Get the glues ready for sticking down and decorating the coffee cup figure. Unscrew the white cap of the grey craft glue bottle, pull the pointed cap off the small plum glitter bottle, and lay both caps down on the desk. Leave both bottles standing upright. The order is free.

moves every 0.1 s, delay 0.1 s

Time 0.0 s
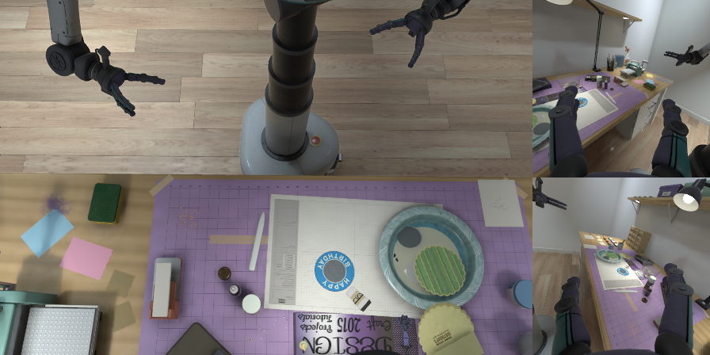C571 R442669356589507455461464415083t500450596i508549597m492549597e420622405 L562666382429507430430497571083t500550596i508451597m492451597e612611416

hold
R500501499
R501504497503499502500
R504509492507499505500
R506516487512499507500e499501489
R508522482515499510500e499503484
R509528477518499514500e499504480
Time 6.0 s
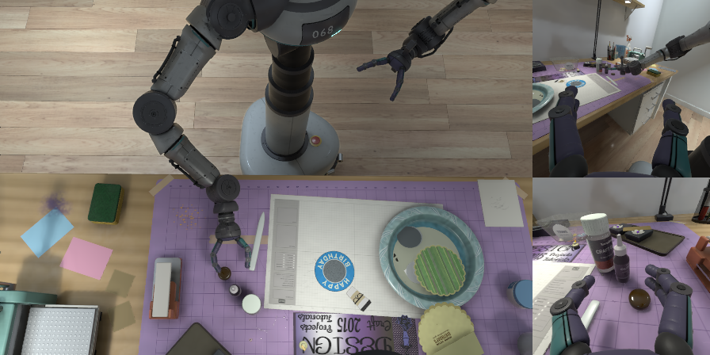C571 R481729283513526404401500487050t500467596i508529597m492529597e443687357 L562698382429507430430497571083t500550596i508451597m492451597e612642416

R501508492t500499500i500497500m500497500
R501507491t500512498i500486497m500486497
R502506488t500499500i500499500m500499500
R502506486t500502500i500502500m500502500
R502506486t500500501i500505501m500505501
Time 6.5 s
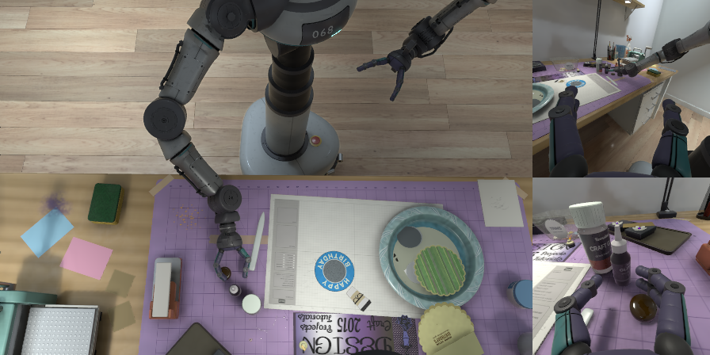C571 R482733278513526404401500487032t500476596i508519596m492519596e448691355 L562698382429507430430497571083t500550596i508451597m492451597e612642416

R501504487t500501500i500503500m500503500
R501503490
R501502493
hold
hold
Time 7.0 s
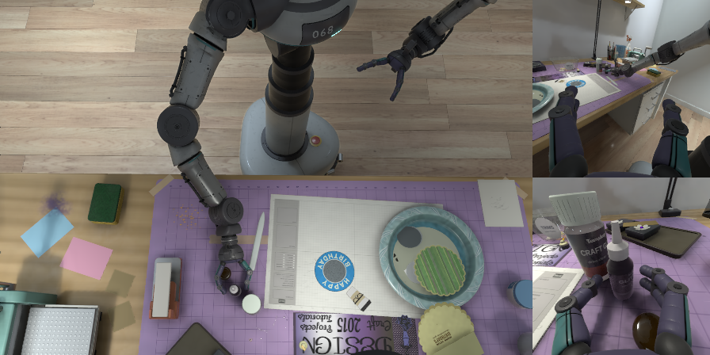C571 R482736272513526404401500487038t500475596i508524597m492524597e454693353 L562698382429507430430497571083t500550596i508451597m492451597e612643416

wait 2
R500500500t500502500i500498500m500498500
Rt500505500i500495500m500495500
hold
Rt500506500i500495500m500495500
Rt500506500i500495500m500495500
Rt500506500i500495500m500495500
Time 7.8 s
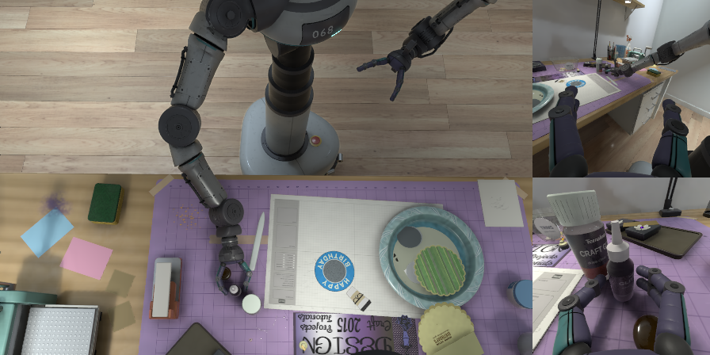C571 R482736272513526404401500487030t500479596i508520597m492520597e454693353 L562698382429507430430497571083t500550596i508451597m492451597e612643416

Rt500506500i500495500m500495500
Rt500506500i500495500m500495500
Rt500501500i500499500m500497500
Rt500515493i500489496m500489496
Rt500527483i500479490m500479490
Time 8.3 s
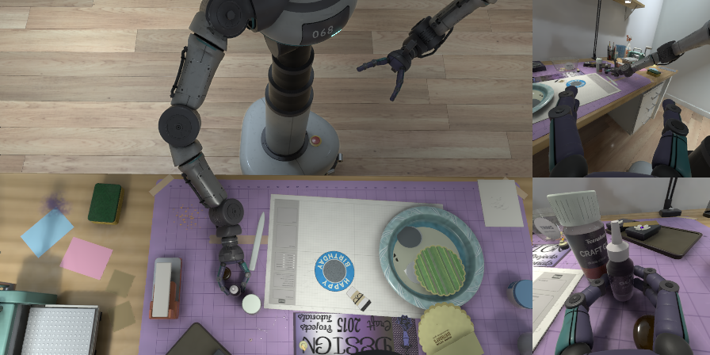C571 R482736272513526404401500487021t500484597i508516597m492516597e454693353 L562698382429507430430497571083t500550596i508451597m492451597e612643416

Rt500533473i500472484m500472484
Rt500532475
Rt500531476i500472484
Rt500529478m500471484
hold
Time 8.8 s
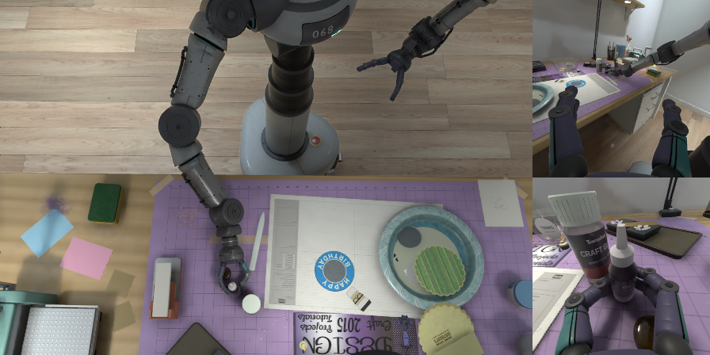C571 R483736272513526404401500487016t500488595i508515597m492515597e454693353 L562698382429507430430497571083t500550596i508451597m492451597e612643416

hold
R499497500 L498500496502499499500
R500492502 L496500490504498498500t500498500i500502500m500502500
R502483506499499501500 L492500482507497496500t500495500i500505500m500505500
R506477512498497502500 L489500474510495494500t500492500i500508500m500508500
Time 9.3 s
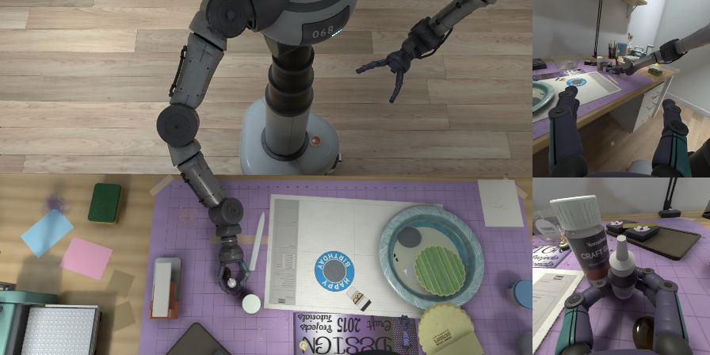C571 R482734272513526404401500487015t500488595i508514596m492515597e453692353 L562698380430510429429496570083t500550596i508451597m492451597e611642414

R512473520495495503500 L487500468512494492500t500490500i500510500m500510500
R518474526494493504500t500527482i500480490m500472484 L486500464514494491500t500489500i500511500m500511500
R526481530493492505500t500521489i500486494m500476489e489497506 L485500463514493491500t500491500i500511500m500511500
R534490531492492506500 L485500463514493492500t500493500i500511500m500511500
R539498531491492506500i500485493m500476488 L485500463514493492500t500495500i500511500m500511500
